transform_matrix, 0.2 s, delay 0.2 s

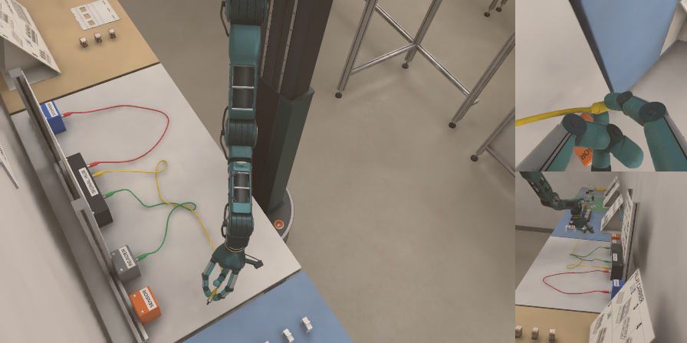R 512 428 934, 71 29 -65, 60 24 76, 20, tips 0 29 104, 11 6 154, -11 6 154. Base. Camera 801 755 2256, -42 -35 -84, -75 65 10
matrix: -0.379 0.598 0.706 0.512 0.925 0.244 0.290 0.428 0.001 0.764 -0.645 0.934; gripper: 0.020; thumb: 0.000 0.029 0.104; index: 0.011 0.006 0.154; middle: -0.011 0.006 0.154
base: 0.000 0.000 0.000

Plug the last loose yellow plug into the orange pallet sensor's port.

matrix: -0.078 0.655 0.752 0.548 0.997 0.056 0.055 0.382 -0.005 0.754 -0.657 0.940; gripper: 0.005; index: 0.000 0.000 0.148; middle: 0.001 -0.001 0.147
